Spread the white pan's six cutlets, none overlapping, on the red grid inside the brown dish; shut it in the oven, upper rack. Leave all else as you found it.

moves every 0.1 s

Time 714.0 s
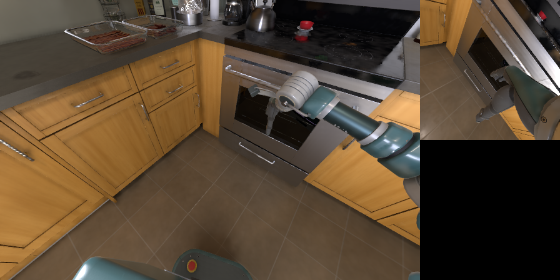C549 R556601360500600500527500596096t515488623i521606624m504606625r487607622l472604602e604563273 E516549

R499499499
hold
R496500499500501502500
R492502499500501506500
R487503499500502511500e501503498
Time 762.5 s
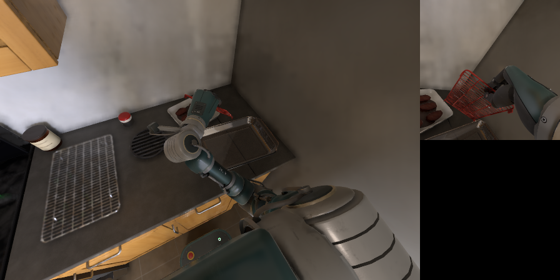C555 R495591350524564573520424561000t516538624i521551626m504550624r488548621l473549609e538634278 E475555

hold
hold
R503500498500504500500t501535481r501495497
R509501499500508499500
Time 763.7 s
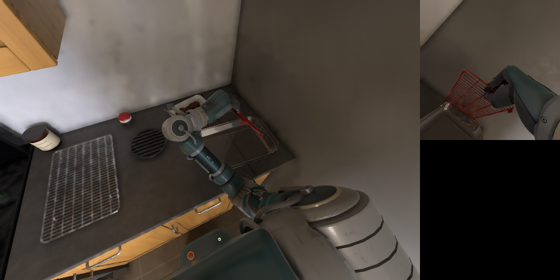C555 R518595349565565540549424543000t516538623i521551626m504550624r488548621l473549609e529632281 E475555

R515516497499514499500e491504487
R510522496499509499500e496505484
R504527495500504499500
R501529495
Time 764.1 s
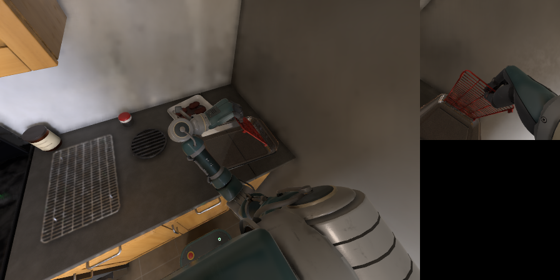C555 R522605348569565532554424538000t515538623i521551626m504550624r488548621l473549609e528634275 E475555

R499527496
R497524496500500499500
R491522494500501500500
R485522492501501500500
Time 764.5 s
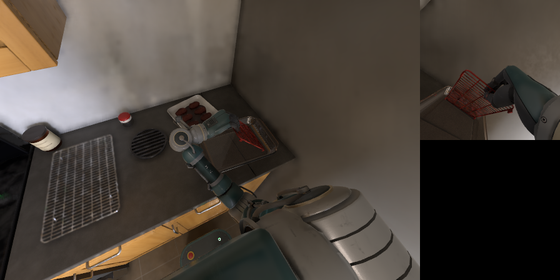C555 R520615347570565531554424537000t515538623i521551626m504550624r488548621l473549609e529636270 E475555

R483523491501501500500e484503483
R484525492501501500500e482503480
R485527493501501501500e489501488
R487527494501502501500e497500498
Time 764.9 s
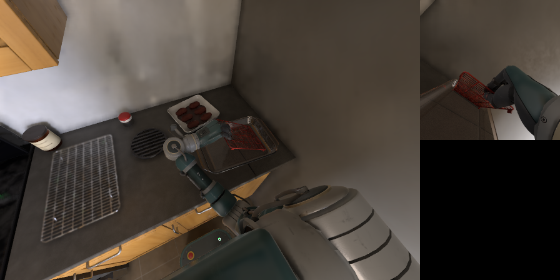C555 R513626344570564531554424535000t515537624i521550626m504550624r488548620l473549609e524637264 E475555

R490524495501502501500r501496498e499500501
R492519496e500500503
R494510497e501499503
Rt501536481r500497499
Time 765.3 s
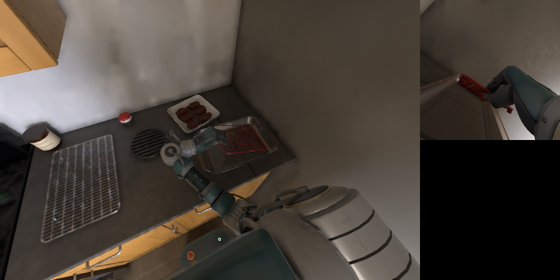C555 R511632343571564531555423533000t515537624i521550626m504550624r488548620l473549609e524637265 E475555

R500500499500500501500
hold
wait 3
R498504498499501503500t500520493i499485494m500498499r500498499
R497509498499502505500t499500500i500499500m500499500r500499500
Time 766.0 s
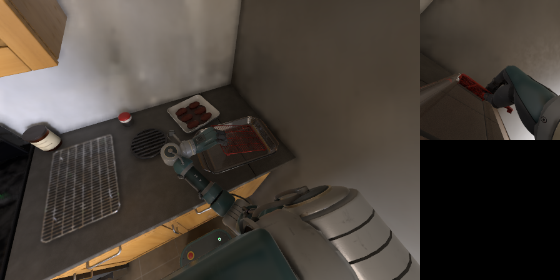C555 R510634343570565530556424533000t515536624i519550626m504550624r488548621l473549609e524637265 E475555

R496512498499502506500t500499500i501501500m500501500r500501500l500501500
R496513498499502507500t501500499i501502500m500502500r500502500l500502500
R495513497499503507500t500501499i500505501m500503500r500503500l500503500
R496513497499503507500t500501499m500503500r500503500l500504500
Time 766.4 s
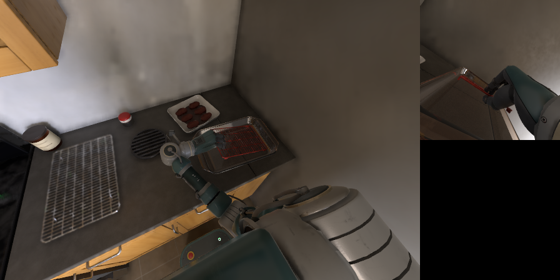C555 R509639342566570527563429532007t515530625i520552626m504552624r488550621l473551609e521637264 E475555

R497512498499502506500t500497499i500514499m500509500r500511500l500511500
R498511499499501506500t500490499i501520498m500514500r500515501l499515500
R499509499499502506500t500484499i501525495m500514500r500519501l499517500e499500501
R500507499498502507500t500478499i501519499m500516501r500519501l499515501e500500502
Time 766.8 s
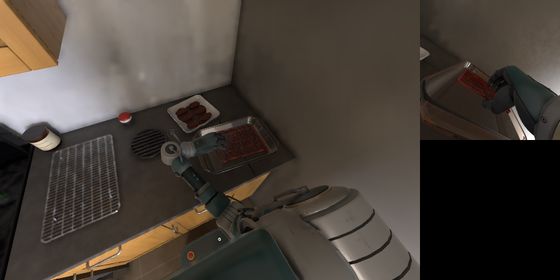C555 R508644342559577524570436531039t515518624i521575623m504567624r488568622l472569609e519636263 E475555

R501506499498501507500t501475498i500515501m500518501r500520500l499521500e501500501
R501506499498501506500t501477498i500510502m500518501l500516500
R501507499499501506500t502484498m500512500r500511500l502510499
R500507499499501506500t500500501r500506500e501500501
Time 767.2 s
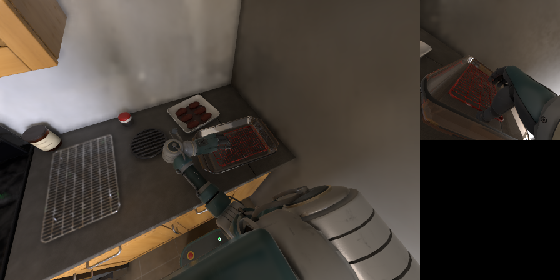C555 R508648342552583521576444531081t517492622i521588625m504587625r487587622l473588610e519636263 E475555

R501506499498501506500t499510502l501503499e503500502
R502505500498500506500t499513502m500501500e503500502
R502505500498500506500e503501501
R502504499498500506500e504501502
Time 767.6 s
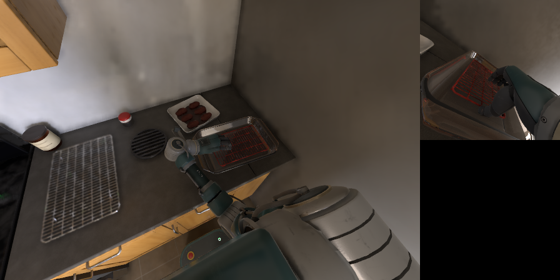C555 R509650342545587518581451532069t516504624i521588625m504588625r487589622l473591609e520636263 E475555

R502504499497500506500t499502500e504500502
R502504500497500506500t499502500e504500502
R502505500498500506500e504500502
R501505499498500506500e503501501
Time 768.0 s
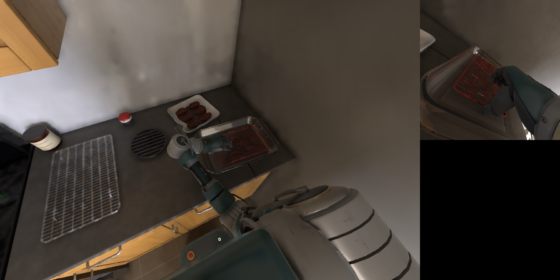C555 R509652343537592515585460534067t514506624i521588625m504588625r487589622l473591609e522637264 E475555

R500505499497500507500e501500500
R498505498496500508500e499500499
R496504497496500508500t500497501e498500499
R494501496497499507500e496500498
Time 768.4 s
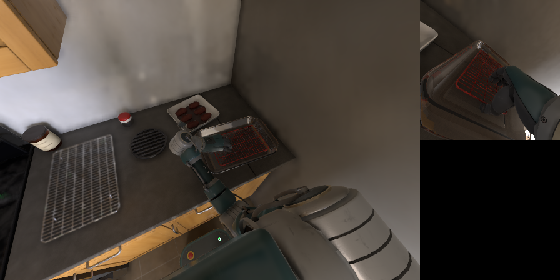C555 R508653342527596511589471536063t515510624i521588625m504588625r487589622l473591609e522637264 E475555

R494489497499498503500t501493501e493499498
R495477500501495499500e493499500
R497469508502491497500t500499499e502498511
R501468518501487497500e510497520
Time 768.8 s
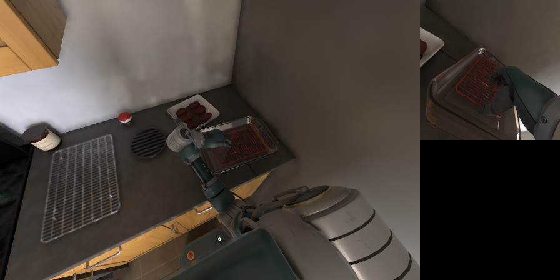C555 R506644344526596513585471544069t515504625i521588625m504588625r487589622l473591609e521636265 E475555

R503469527500484499500t500501499e513496526
R504471530500483500500
R503476525501486500500
R501482516501490500500
